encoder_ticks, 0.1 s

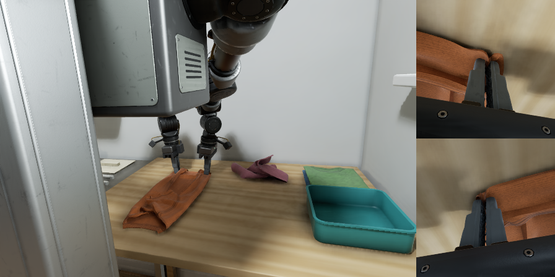R joints 68 -16 -108 14 -62 11 35, 603 -15 17, 1 12 -99, -100 0 -1, 4. L joints 75 6 -117 53 -53 9 52, 595 118 17, 0 -12 -99, 100 0 0, 5. Torso joints 845. Base. Camera -300 -298 388, 93 28 -24, 28 -96 -5
2821,1862,818,2202,1340,2176,2447,4,2902,2119,714,2648,1449,2149,2641,5,845,0,0,2048

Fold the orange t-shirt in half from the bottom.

2817,1901,943,2262,1312,2055,2411,5,2909,2127,718,2668,1447,2140,2648,6,845,0,0,2048
